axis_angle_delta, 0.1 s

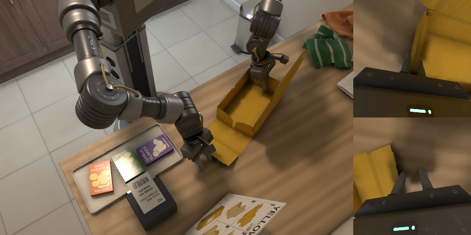R 563 -298 878, 36 0 -93, 0 -100 0, 36. L 571 121 881, 36 1 -93, 2 -100 -1, 9. Base. Camera 789 -677 1825, -37 41 -83, 79 61 -5

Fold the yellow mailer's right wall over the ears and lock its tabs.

right position: 0.1 1.2 1.0; rotation: 1.00 0.00 0.00 3.3
left position: 0.1 0.1 -0.8; rotation: -0.03 -0.94 0.35 0.8; gripper: 0.7
base: 0.0 0.0 0.0
